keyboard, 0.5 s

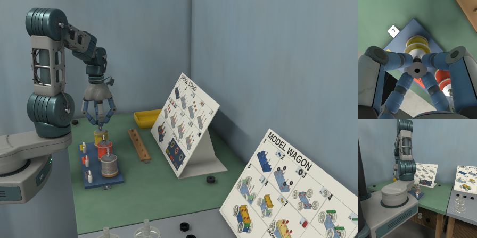R -316 614 1448, 0 100 0, 32 0 -95, 26, tips 0 -23 156, 22 0 156, 0 22 157, -23 0 156. Base. Camera 1544, 0 39 92, 100 0 0

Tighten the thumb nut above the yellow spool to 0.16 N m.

> a1 q40 z6 thumb 0 -3 1 index 5 0 1 middle 0 5 1 ring -3 0 0
